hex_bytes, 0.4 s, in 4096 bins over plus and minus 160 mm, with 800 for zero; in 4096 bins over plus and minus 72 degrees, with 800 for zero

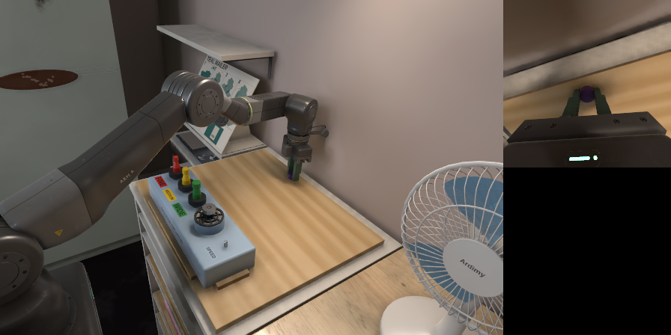R 162 553 877, 0 100 0, 34 0 -94, 27. Base. Camera 1464, 2 52 85, 100 -5 0

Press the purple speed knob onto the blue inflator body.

66B97168E800800800DB2800800800
